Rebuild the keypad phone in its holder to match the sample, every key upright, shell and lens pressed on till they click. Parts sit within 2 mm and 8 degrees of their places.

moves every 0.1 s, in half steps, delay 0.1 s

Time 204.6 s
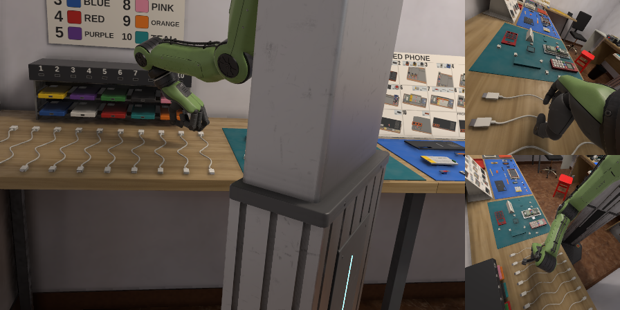C518 R476580537495597524594512470012t517528606i518567608m506544574r490540566e505523483

B511499461
B509499469
R498500500 B507499479
B504499489
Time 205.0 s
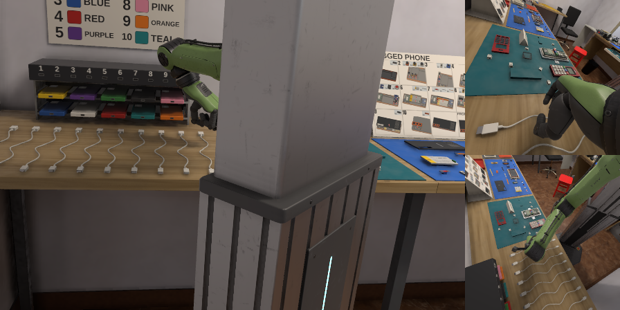C518 R488580542498597524591512459012t517528606i518567608m507544574r490540566e512523485

R498498500
hold
R500498498
hold
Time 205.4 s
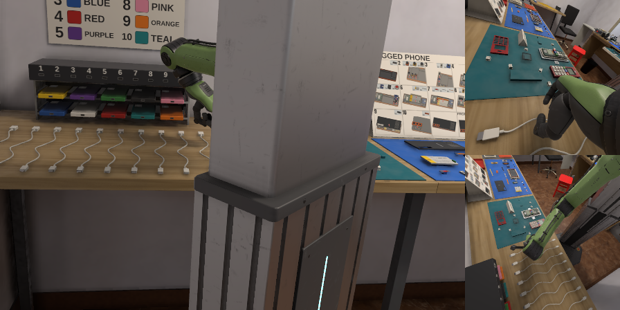C518 R489580542498597524590513458012t517528606i518567608m506544574r490540566e512523486

hold
R525496522497492495500
R552490546493484491500
R569484563491478491500
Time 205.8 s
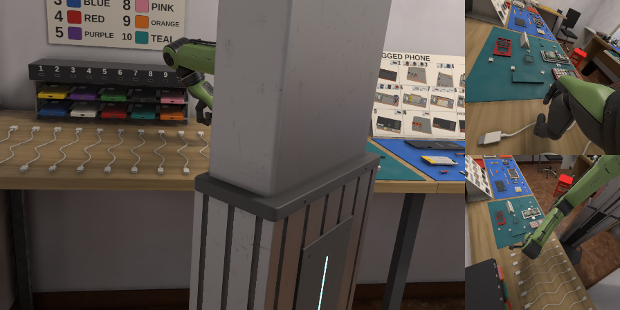C518 R493580545499597523592510462012t517528606i518567608m506544574r490540566e513523487

R576482570491476491500
R580480573491474491500
R582482571489474490500
R584484571489472492500
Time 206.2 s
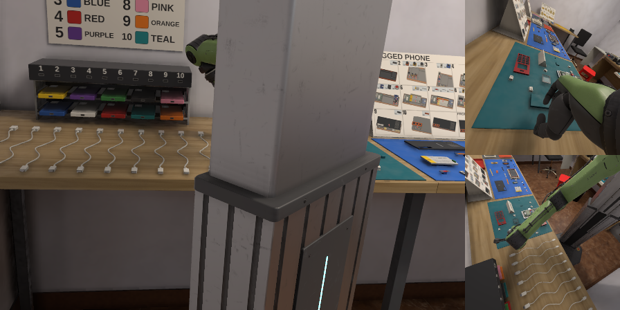C518 R509576560502599516598501479012t517528606i518567608m507544574r490540566e519517495

R582486571491470495500
R583490569493468495500
R581490567494468497500
R565490554496474497500
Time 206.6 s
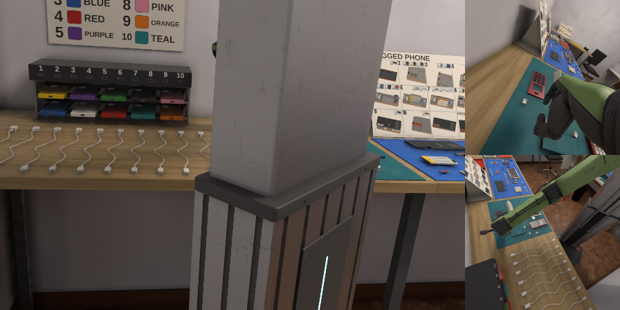C518 R527574575504600509600496501012t517528606i518567608m507544574r490540566e524509503

R543490537498480498500
R522494517
hold
hold
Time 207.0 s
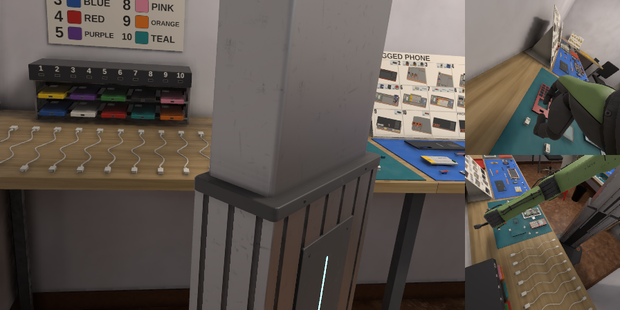C518 R536572582504600507599495513012t517528606i518567608m507544574r490540566e527504507

R498500498500500500500
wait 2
R500510500e500510500
R500526500e500526500
R500540500e500540500
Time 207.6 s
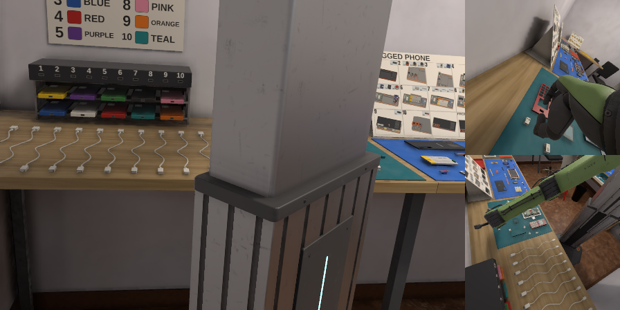C518 R536573581504600507599495513012t517528606i518567608m507544574r490540566e527505506

R498546502e500544500
R498546502e500546500
R500536500e502542500
R500520500e502526500
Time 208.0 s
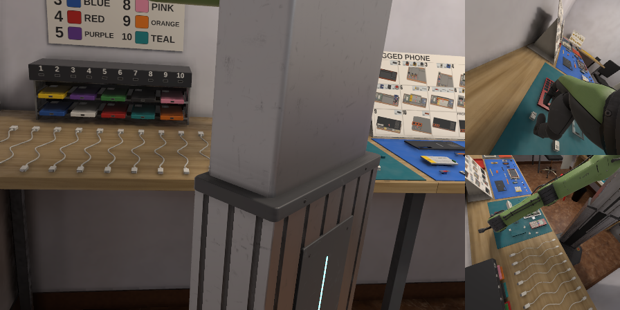C518 R536583581504600507599495513012t517528606i518567608m507544574r490540566e527514506

hold
hold
hold
hold
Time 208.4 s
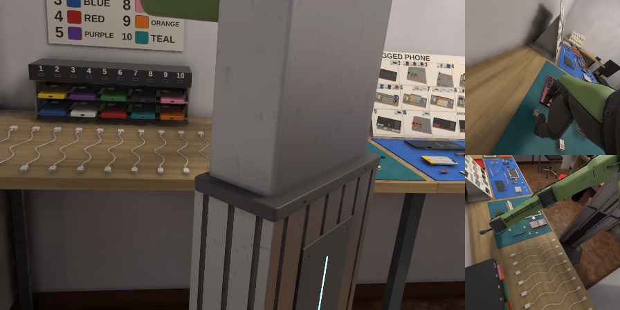C518 R536585582504600507599495513012t517528606i518567608m507544574r490540566e527517507

hold
hold
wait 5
R502514502500500502500
R501526504501500506500
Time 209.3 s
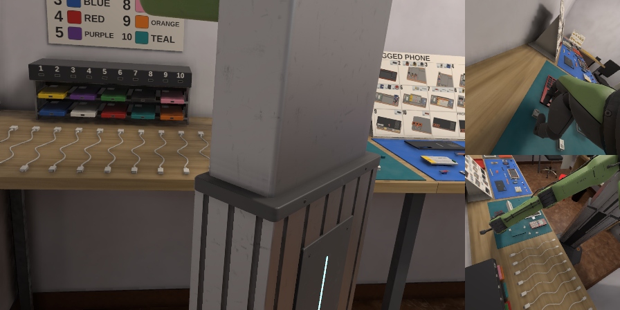C518 R536585582504600507599495513012t517528606i518567608m507544574r490540566e527517507

R499524504
R500514502501500504500
R500508500
hold
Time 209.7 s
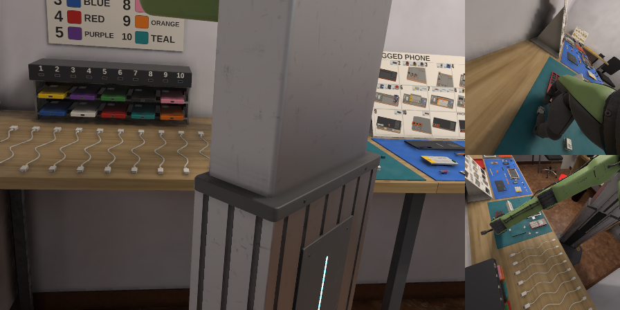C518 R536590582500600508599499513012t517528606i518567608m507544574r490540566e524517507

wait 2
Rt500505500i500495500
hold
Ri500495500
Ri500495500
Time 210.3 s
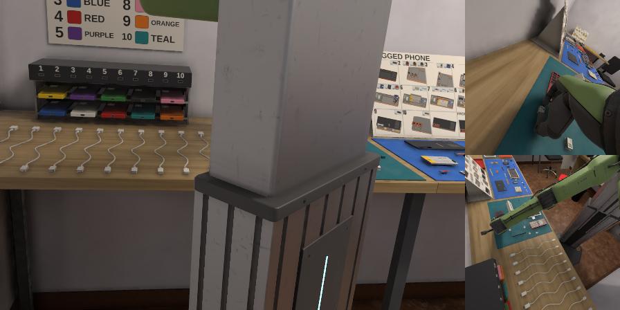C518 R536590582500600508599499513007t517531606i518563608m507544574r490540566e524517508

Ri500495500
Rt500501500i500495500
Rt500499500i500499500
Rt501501498i501498498m500500499r500500499
